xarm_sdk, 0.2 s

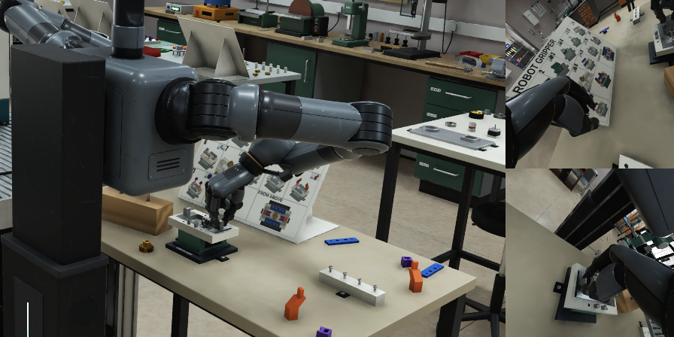R 292 -49 90, 0 19 -98, -96 29 6, 0, tips 17 34 123, 24 55 125, 6 45 63, -14 43 57. L 451 301 156, 0 0 -100, -64 77 0, 19, tips 17 -29 123, 25 -64 125, 6 -64 125, -13 -41 67. Base. Camera -892 -1221 734, 71 64 -29, 69 -72 8
right.set_servo_cartesian([292.0, -48.9, 90.4, 176.5, 10.4, -107.4])
right.set_gripper_position(1)
right.move_thumb(17.1, 33.7, 123.2)
right.move_index(24.2, 55.4, 124.8)
right.move_middle(5.6, 45.2, 63.1)
right.move_ring(-13.6, 43.1, 56.7)
left.set_servo_cartesian([450.7, 301.1, 155.9, -180.0, 0.2, -140.3])
left.set_gripper_position(164)
left.move_thumb(16.9, -29.2, 123.3)
left.move_index(25.1, -64.0, 124.7)
left.move_middle(5.6, -64.4, 124.9)
left.move_ring(-13.1, -40.5, 66.5)
base.move(0.0, 0.0, 0.0)

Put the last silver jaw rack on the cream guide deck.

right.set_servo_cartesian([291.4, -49.4, 89.3, 177.3, 10.6, -107.0])
right.move_thumb(20.7, 49.1, 117.9)
right.move_index(23.3, 40.0, 118.3)
right.move_middle(5.6, 44.7, 63.7)
right.move_ring(-13.5, 43.2, 56.7)
left.set_servo_cartesian([450.7, 301.3, 155.9, -180.0, 0.2, -140.3])
left.set_gripper_position(168)
left.move_thumb(17.0, -28.8, 123.1)
left.move_index(24.7, -64.6, 124.7)
left.move_middle(5.6, -64.3, 125.0)
left.move_ring(-13.3, -40.7, 66.6)
